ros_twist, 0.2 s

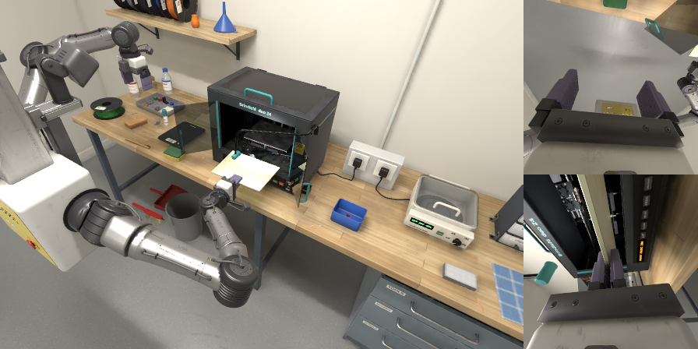R 500 -331 147, 100 6 0, 0 0 -100, 5. L 487 122 427, 0 0 -100, 0 -100 0, 94. Base. Camera -178 -821 897, 66 37 -65, 52 -85 5

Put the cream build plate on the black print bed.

right_twist: {linear: {x: 0.210, y: 0.050, z: 0.086}, angular: {x: 0.00, y: 0.00, z: 0.00}}
right_gripper: {position: 0.000}
left_twist: {linear: {x: 0.000, y: 0.000, z: 0.000}, angular: {x: 0.00, y: 0.00, z: 0.00}}
left_gripper: {position: 0.094}
cmd_vel: {linear: {x: 0.000, y: 0.000}, angular: {z: 0.00}}
